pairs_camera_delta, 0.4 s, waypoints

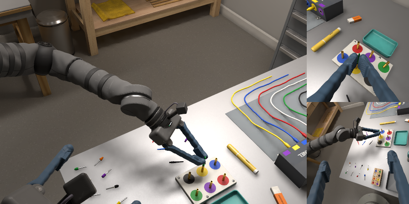R -88 126 471, 29 -14 95, 79 60 -15, 124. L 136 163 861, 73 67 15, -47 64 -61, 2. Camera 798, 0 -71 -71

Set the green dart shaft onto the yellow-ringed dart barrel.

R: position x=+0 y=+0 z=+0 | L: position x=+0 y=+0 z=+0 rotation rx=+1.6 ry=-2.2 rz=+2.2 grip=+20
